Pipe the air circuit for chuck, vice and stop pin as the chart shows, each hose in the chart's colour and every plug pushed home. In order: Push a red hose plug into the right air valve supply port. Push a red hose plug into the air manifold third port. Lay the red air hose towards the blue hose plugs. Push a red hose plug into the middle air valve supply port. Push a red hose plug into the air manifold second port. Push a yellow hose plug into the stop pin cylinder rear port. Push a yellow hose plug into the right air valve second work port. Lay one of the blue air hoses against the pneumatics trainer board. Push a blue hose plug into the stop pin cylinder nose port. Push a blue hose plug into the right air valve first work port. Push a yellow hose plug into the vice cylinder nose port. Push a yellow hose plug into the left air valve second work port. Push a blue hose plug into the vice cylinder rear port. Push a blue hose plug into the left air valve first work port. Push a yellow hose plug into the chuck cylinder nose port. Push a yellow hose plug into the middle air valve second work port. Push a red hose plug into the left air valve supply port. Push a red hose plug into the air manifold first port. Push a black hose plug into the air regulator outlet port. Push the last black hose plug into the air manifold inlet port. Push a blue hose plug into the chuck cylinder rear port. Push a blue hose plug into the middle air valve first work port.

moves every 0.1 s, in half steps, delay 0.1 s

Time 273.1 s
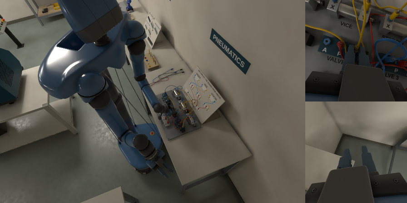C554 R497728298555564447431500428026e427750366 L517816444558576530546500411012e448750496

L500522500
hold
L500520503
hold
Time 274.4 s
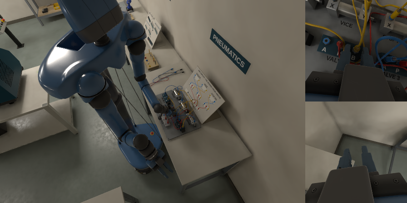C554 R497728298555564447431500428026e427750366 L517817444557577530546500411026e448750495

hold
L490480495
L479456491
L475434490
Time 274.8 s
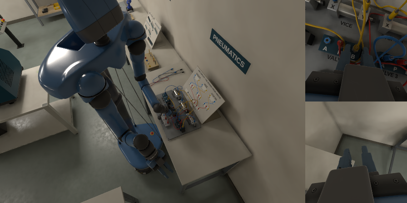C554 R498729298555564447431500428026e427750366 L515812443557577529546500411026e448749497

L474416488
L477408488
L482412492
L490430495
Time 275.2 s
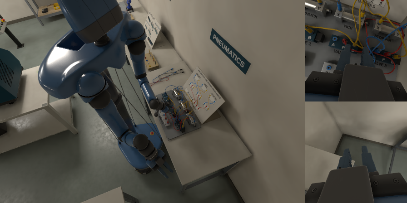C554 R497728298555564447431500428026e427750366 L510793441557577529545500411027e450749499

L495454497
L499478498
L500494500
hold
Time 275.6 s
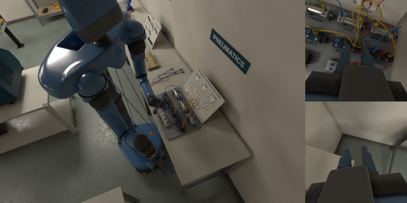C554 R497728298555564447431500428026e427750366 L509787441557577529546500411027e450749499

hold
B499499502
B498497511
B496494522
B493491533
